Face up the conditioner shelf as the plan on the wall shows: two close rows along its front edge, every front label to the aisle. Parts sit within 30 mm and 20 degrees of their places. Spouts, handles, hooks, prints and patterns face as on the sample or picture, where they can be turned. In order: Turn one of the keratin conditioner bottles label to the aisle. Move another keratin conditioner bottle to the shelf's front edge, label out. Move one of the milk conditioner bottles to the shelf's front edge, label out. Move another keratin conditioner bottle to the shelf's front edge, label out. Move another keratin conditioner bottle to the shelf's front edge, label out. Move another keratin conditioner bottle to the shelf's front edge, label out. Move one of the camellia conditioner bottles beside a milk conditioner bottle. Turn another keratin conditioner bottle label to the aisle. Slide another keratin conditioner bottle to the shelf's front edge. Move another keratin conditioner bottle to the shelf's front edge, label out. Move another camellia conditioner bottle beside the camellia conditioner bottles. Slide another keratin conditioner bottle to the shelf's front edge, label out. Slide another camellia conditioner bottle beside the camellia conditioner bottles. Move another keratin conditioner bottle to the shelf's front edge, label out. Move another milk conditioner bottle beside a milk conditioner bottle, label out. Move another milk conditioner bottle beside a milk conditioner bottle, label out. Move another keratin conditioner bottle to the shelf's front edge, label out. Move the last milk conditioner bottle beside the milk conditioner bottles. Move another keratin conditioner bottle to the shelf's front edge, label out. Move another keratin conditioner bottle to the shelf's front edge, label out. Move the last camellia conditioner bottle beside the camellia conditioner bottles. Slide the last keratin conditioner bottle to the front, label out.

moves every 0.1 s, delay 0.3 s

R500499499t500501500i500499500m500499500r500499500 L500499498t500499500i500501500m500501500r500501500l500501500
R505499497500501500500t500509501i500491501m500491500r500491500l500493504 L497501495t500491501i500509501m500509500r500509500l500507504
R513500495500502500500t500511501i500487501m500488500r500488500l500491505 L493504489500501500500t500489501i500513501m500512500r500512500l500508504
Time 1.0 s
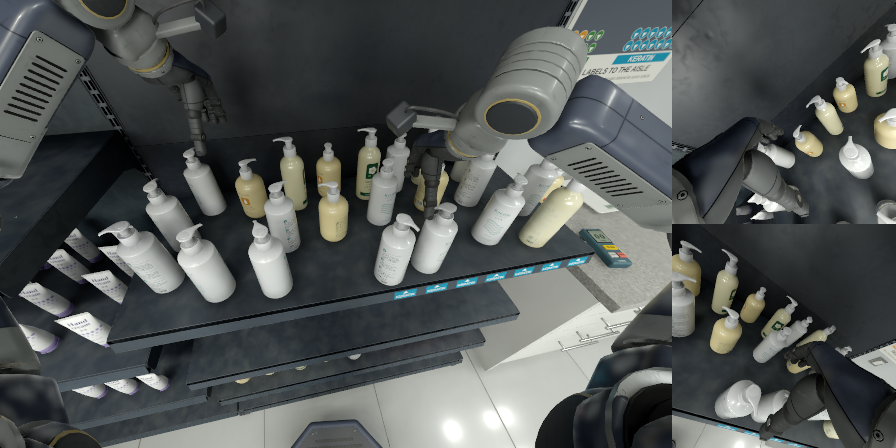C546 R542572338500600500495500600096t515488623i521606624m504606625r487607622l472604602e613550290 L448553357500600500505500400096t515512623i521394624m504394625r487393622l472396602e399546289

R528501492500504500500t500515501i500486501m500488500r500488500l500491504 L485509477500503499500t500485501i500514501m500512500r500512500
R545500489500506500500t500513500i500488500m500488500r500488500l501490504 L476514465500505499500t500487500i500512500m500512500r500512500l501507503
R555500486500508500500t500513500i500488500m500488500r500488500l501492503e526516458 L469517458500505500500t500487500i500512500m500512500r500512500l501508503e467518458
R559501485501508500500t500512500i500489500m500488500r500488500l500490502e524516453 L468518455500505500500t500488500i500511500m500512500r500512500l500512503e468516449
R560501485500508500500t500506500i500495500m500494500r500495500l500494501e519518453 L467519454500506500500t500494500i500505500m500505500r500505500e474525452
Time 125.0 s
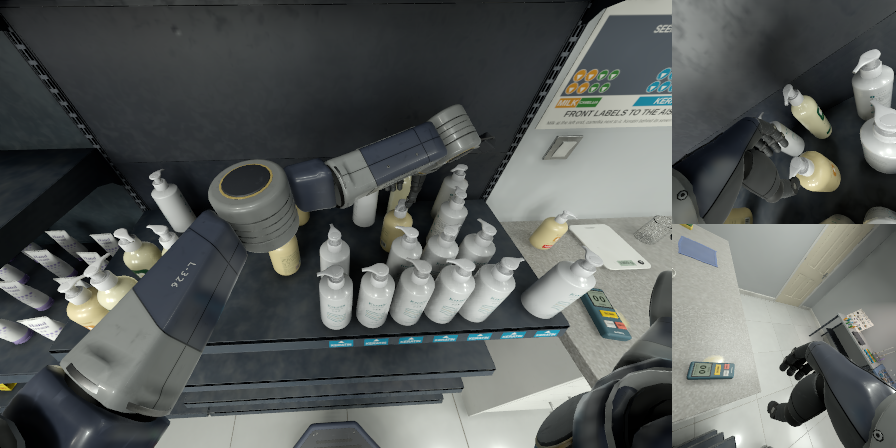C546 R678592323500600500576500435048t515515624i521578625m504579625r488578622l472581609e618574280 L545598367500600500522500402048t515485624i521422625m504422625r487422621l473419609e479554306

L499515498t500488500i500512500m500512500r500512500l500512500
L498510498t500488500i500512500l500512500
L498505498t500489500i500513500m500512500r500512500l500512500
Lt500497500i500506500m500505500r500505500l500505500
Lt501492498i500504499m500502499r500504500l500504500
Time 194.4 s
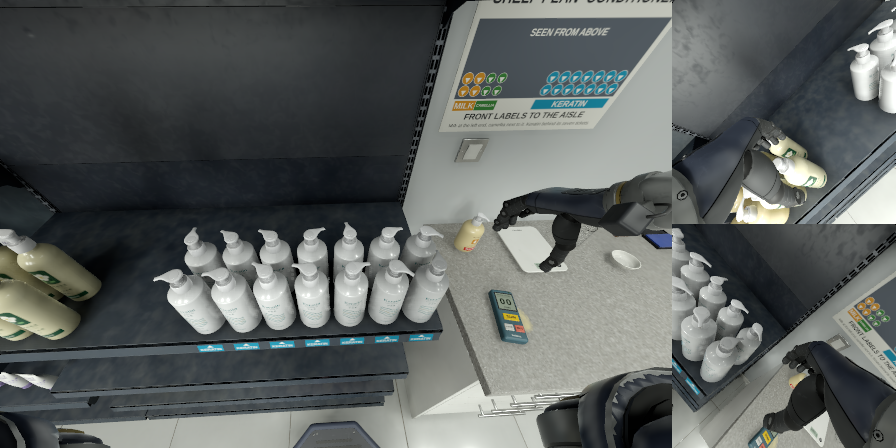C546 R585584317500600500466500594080t515499624i521594625m504594625r488595621l472594607e628550225 L353584300500600500485500401080t515500625i521406626m504406625r487405621l472404607e380564215

hold
hold
B495500500
B484500500
B469500500
B456500500
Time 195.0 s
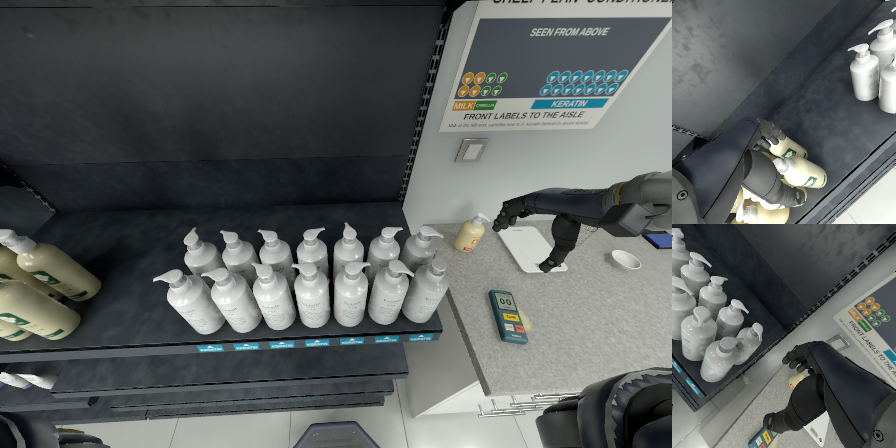C546 R585584317500600500466500594080t515499624i521594625m504594625r488595621l472594607e629555227 L353584300500600500485500401080t515500625i521406626m504406625r487405621l472404607e380564214

B448500499
B448500499
B454500500
B464500500
B479500500
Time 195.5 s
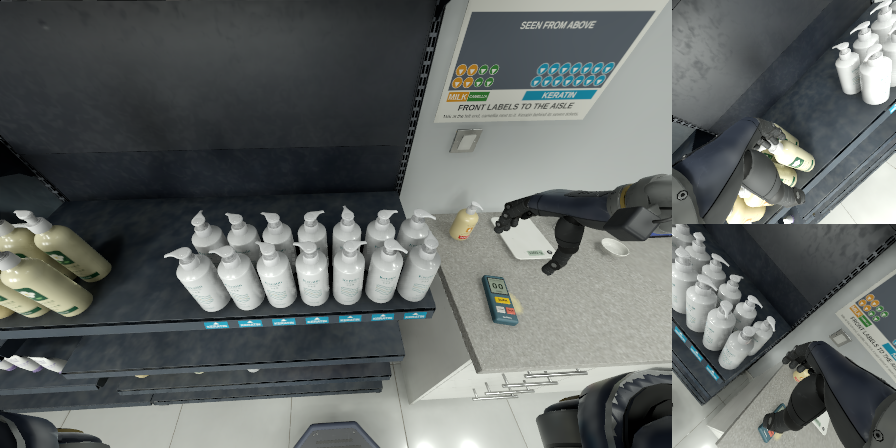C546 R585584315500600500466500594080t515499624i521594625m504594625r488595621l472594607e629556224 L353584298500600500485500401080t515500625i521405626m504406625r487405621l472404607e380564211

hold
hold
hold
hold
hold
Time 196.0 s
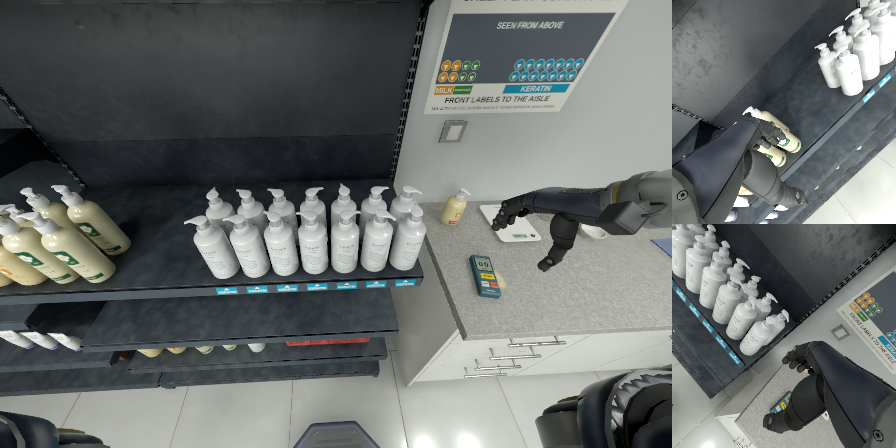C546 R585584319500600500466500594080t515499624i521594625m504594625r488595621l472594607e629555231 L353584302500600500485500401080t515500625i521405626m504406625r487405621l472404607e380565218

hold
hold
hold
hold
hold
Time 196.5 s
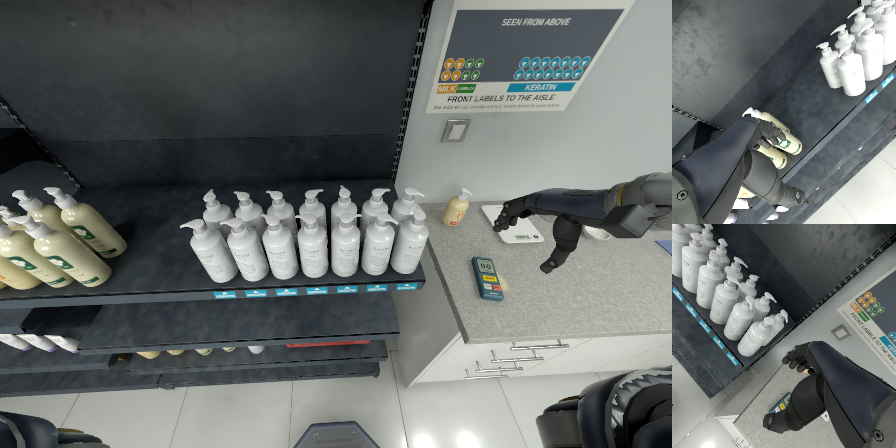C546 R585584317500600500466500594080t515499624i521594625m504594625r488595621l472594607e629556227 L353584300500600500485500401080t515500625i521405626m504406625r487405621l472404607e380564214

hold
hold
hold
hold
hold
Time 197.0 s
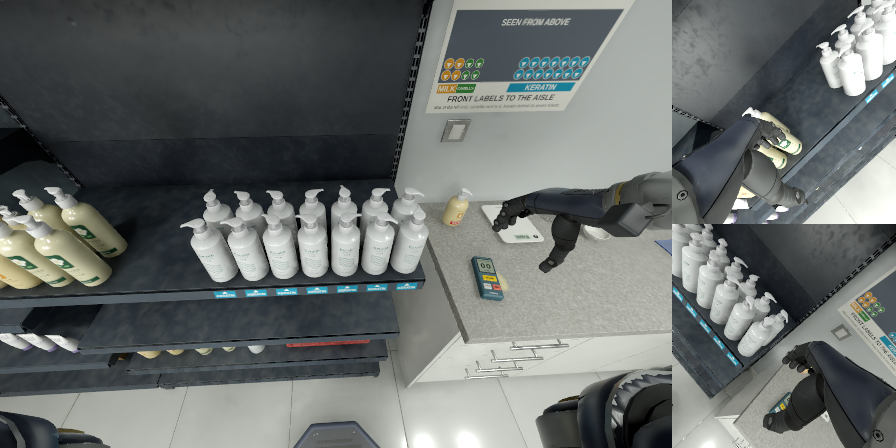C546 R585584317500600500466500594080t515499624i521594625m504594625r488595621l472594607e629555226 L353584300500600499485500401080t515500625i521405626m504406625r487405621l472404607e380564214

hold
hold
hold
hold
hold
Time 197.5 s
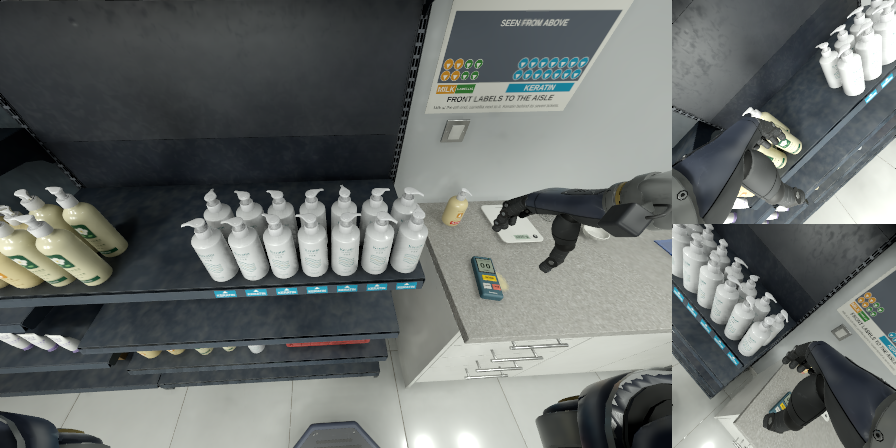C546 R585584317500600500466500594080t515499624i521594625m504594625r488595621l472594607e629555227 L353584300500600500485500401080t515500625i521405626m504406625r487405621l472404607e380564215

hold
hold
hold
hold
hold
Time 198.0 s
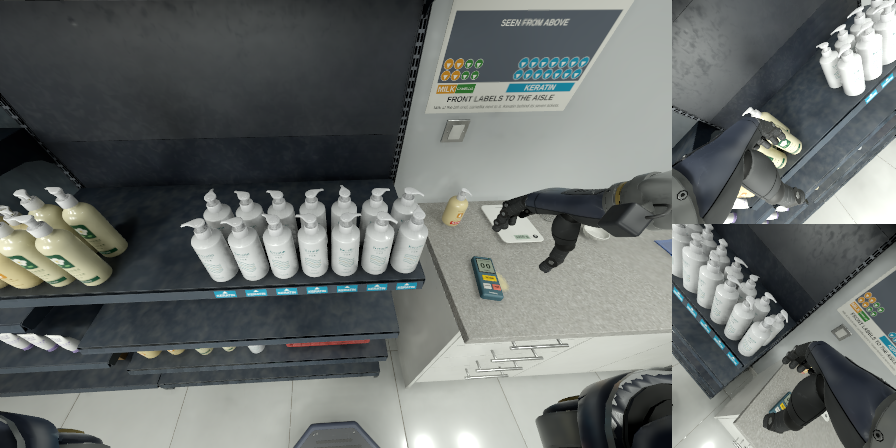C546 R585584317500600500466500594080t515499624i521594625m504594625r488595621l472594607e629555227 L353584300500600500485500401080t515500625i521405626m504406625r487405621l472404607e380564214

done
